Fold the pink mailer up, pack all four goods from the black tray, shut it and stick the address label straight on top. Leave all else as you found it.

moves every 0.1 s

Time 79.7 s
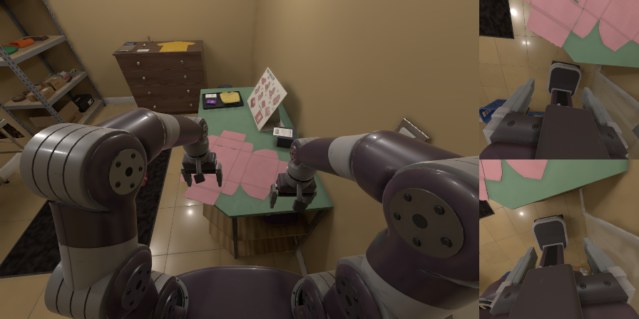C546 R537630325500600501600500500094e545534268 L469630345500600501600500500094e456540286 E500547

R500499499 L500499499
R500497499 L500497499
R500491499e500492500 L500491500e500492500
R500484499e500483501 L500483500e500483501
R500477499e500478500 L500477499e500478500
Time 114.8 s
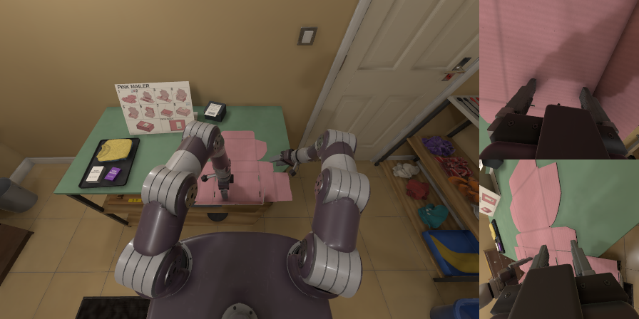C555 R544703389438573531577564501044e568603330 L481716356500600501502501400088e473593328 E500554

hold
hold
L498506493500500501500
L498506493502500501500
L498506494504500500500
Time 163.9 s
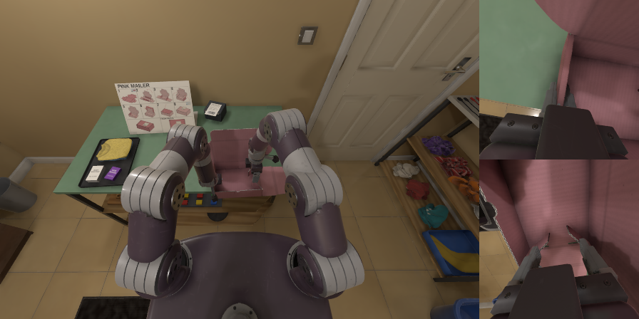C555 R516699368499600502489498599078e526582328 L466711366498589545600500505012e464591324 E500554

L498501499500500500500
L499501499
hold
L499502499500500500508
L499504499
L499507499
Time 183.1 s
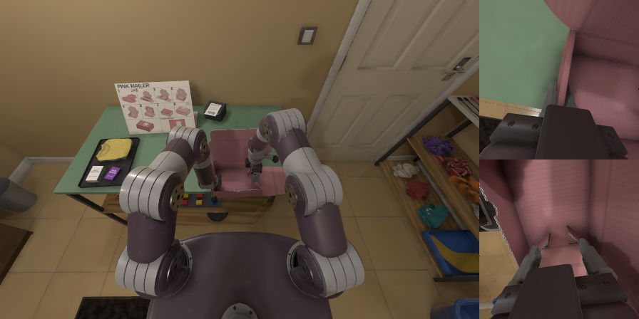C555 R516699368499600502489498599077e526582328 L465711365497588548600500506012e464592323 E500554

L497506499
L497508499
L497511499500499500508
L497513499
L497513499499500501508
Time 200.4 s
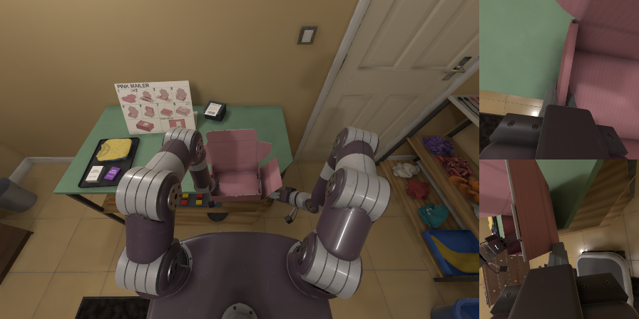C555 R536702340444570545578562501000e574593323 L464714359502590543600497503013e461593322 E500554

R497495499500500501540
R496490499499499500540
R498492503499499500527
R500497510
R501500524
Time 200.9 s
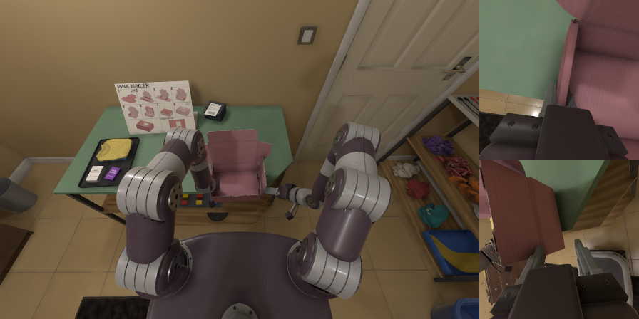C555 R535699344443570543578563501060e572590323 L464714359500590543600499503013e462593323 E500554

R500501537
R498501544
R496500544
R493499529
R489499510
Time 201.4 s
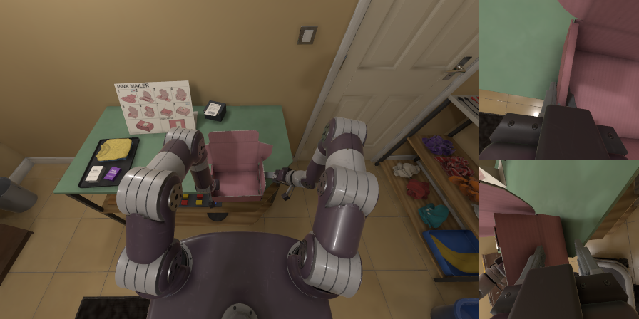C555 R534698363443570543578563501060e566589327 L464714359500590543600499503013e462593322 E500554

R488497499
R488495497
R486496497
R484497497
R483498496500499499500
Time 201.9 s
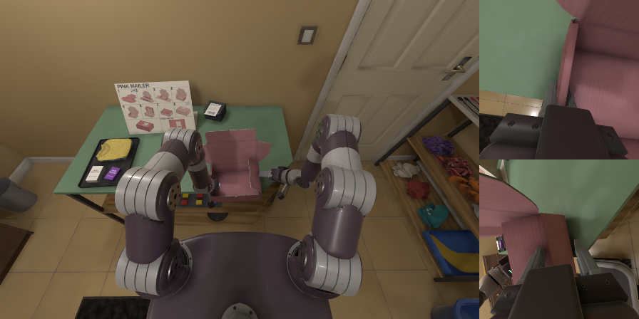C555 R528696363443570544578563501059e561586328 L464714359502590544600496502013e460593322 E500554

R480500495500499497500
R479502496500499494500
R478503497500499491500
R483504496500500488500
R489506496500500485500
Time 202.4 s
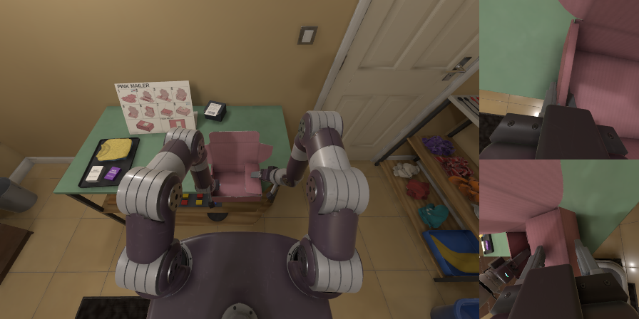C555 R520696362454578544587550501060e548582327 L464714359500590544600499502013e462593323 E500554

R494511496500500483500
R496514496500500481500
R498516496500500480500
R498517496500500480500
R500519496500500480500
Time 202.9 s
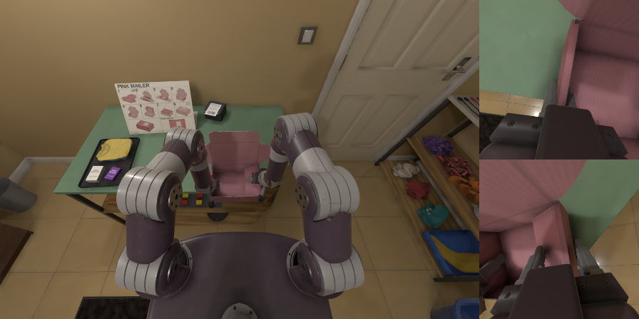C555 R519703362483588545598519501060e532583324 L464714359500590544600499502013e462593323 E500554

R501520495500499481500
R504518495500500484500
R507514496501500488500
R510510497501500491500
R511507498501500492500
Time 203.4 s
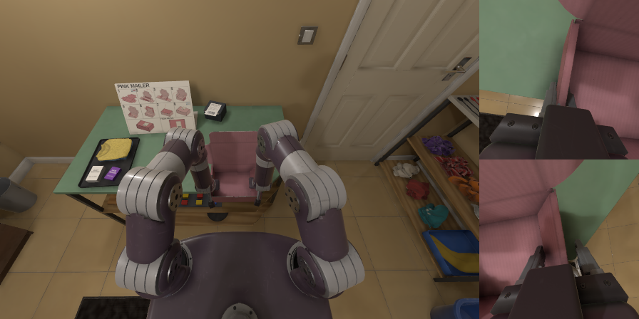C555 R522710361502589546600497502061e523589324 L464714359500590544600499502013e463593322 E500554

R508504498
R504503498500500497500
hold
hold
R502502500500500498460
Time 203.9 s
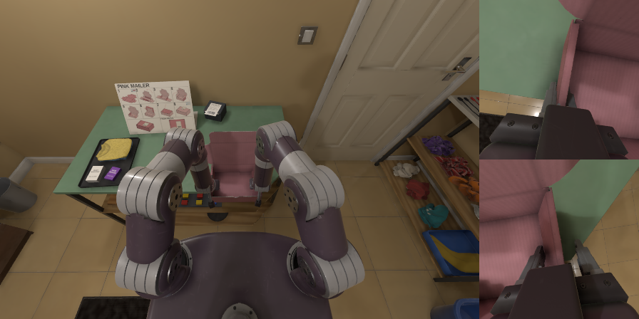C555 R523710360505589546600493502061e522590324 L464714359500590544600499502013e462593322 E500554

R504502501499501496460
R504503501500501496464
R509505499500501496500
R507505499500500495500
R506506499500501495500
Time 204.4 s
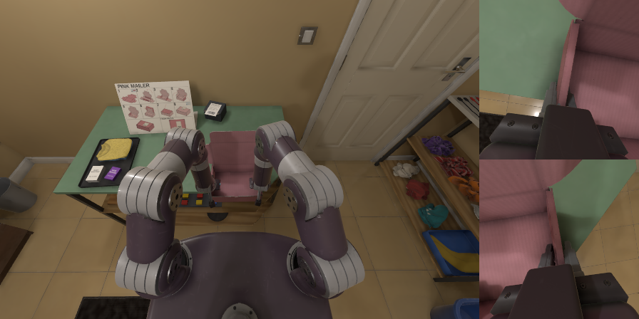C555 R524710361508589545599490502022e522590325 L465714360500590543600499502013e463593323 E500554

R506507499500501496500
R506507499
R506507499
hold
hold
hold
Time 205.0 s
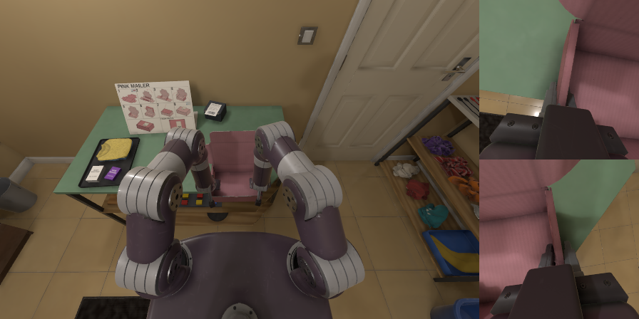C555 R524711361509589545599489502022e521591325 L465714360500590543600499502013e463593323 E500554

R505507498
R506510498
R507512498
R507510498500500497500
R507509498
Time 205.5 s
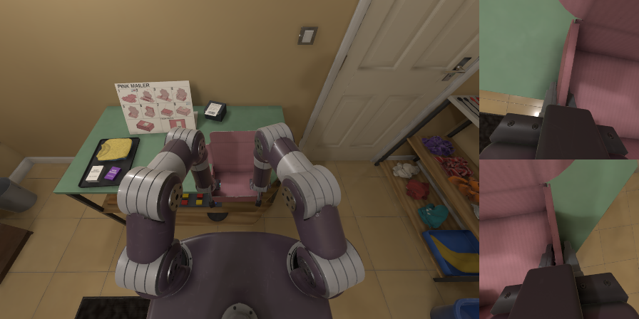C555 R525713361509589545599489502021e521592326 L465714360500590543600499502013e463593323 E500554

R507511498500501497500
R507512498500501497500
R507513498
R508513498
R508513498
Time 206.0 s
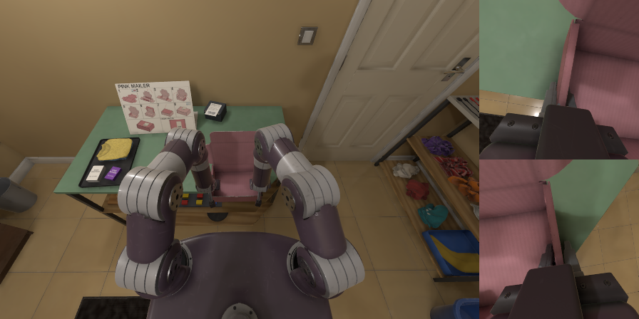C555 R525714362510589545599488502022e522593327 L465714360500590544600499502013e463593324 E500554

hold
R507514498
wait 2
R508513498501501496500
R508511498
R509511498501501495500
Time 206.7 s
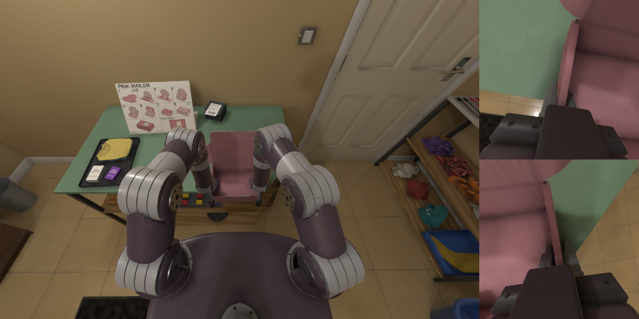C555 R525714362511589545599487502022e521593327 L465714360500590544600499502013e463593323 E500554

R509511498501501494500
R510512498501501494500
R510512498501501494500
R510512498502501495507
hold
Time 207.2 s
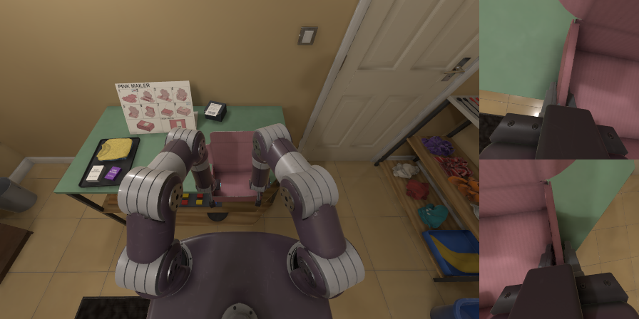C555 R525714362513588545599484502023e520593327 L465714360500590544600499502013e464593324 E500554

R510513498
R510513498501501496500
hold
hold
hold
hold
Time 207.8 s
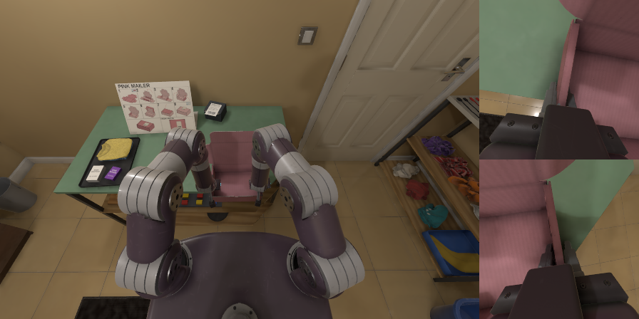C555 R526714362514589544599484502022e520594327 L465714360500590544600499502013e464593324 E500554

R509513498
R509514498
R508515498501500497500
hold
R508516498
R508516498502501498500
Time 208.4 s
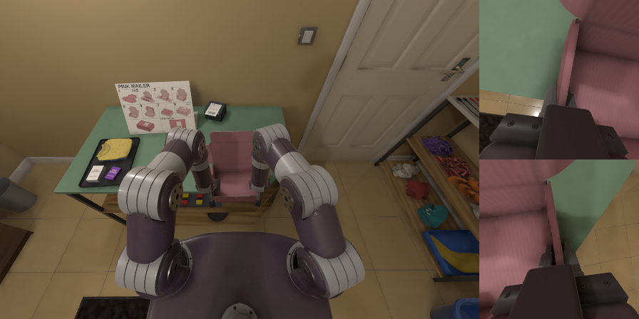C555 R525714362513589544599484502022e520594327 L465714360500590544600499502013e463593324 E500554

hold
R508516498501500497500
hold
hold
R503507497500501504518 L499505496500500500500
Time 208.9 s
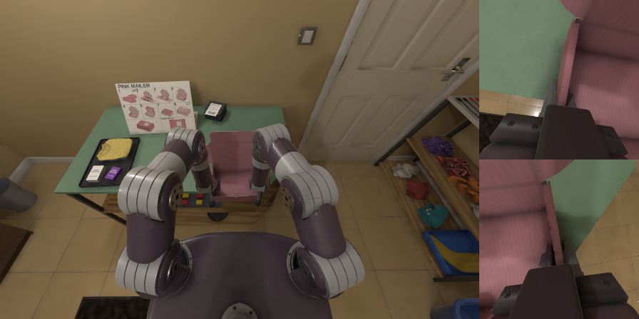C555 R525714362513589544599485502022e521594327 L465714360500590544600499502013e463593324 E500554

R499499496498501510500 L500504496499500500500
R498495495495499511500
R498491496494498509500
R498490495493498508500
R498490495492499507500
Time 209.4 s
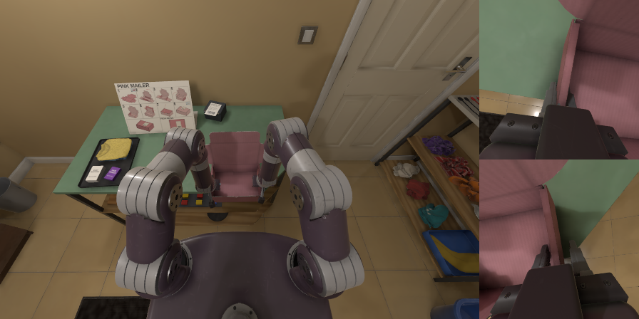C555 R524710359495594534600504503040e528587325 L465714359500590543600499502013e463592322 E500554

R500487494488500503500
R500482492484500498500
R502477492482501496500
R501473493482501496500 L500503496
R500471492481500496500 L500498497
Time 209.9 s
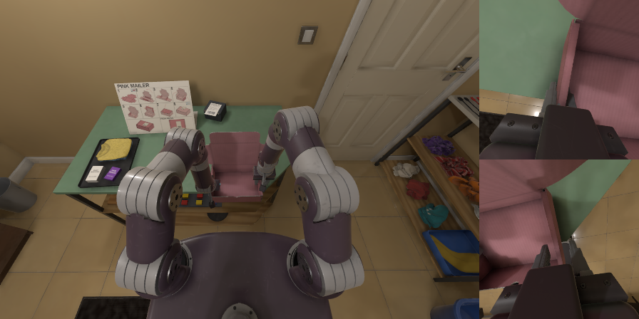C555 R525698356499600506600501501040e531577323 L465714358500590543600499502013e463592322 E500554

R500471492482498496500 L500493497
R501479492489492498500 L500489499
R502488491495486500500 L500489499
R502493491498482501500 L500493499
R502494492500481502500
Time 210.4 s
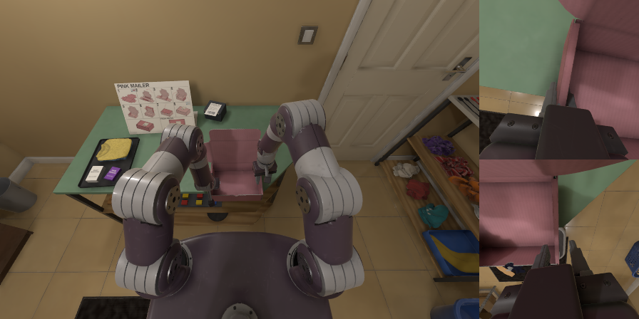C555 R525689352501600492597500523040e531571321 L465709358499590543600500502013e463588321 E500554

R502494492500481502500
R502494492499481502500
R502494492499482502500
R502494492500482502500 L500500498
R502494491500481502500
